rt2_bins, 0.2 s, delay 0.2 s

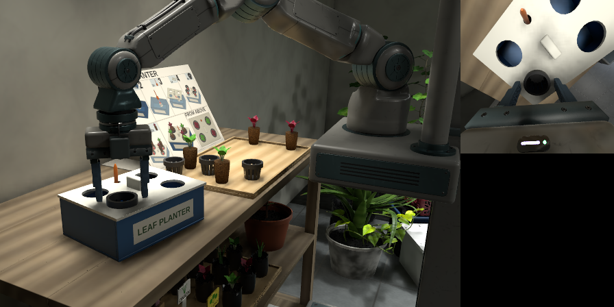R 430 547 106, 0 -1 -100, -76 -65 0, 69. Base. Camera -67 1150 404, 40 -87 -28, -91 -42 1

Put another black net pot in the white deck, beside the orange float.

0 138 98 139 128 128 125 87 128 128 128
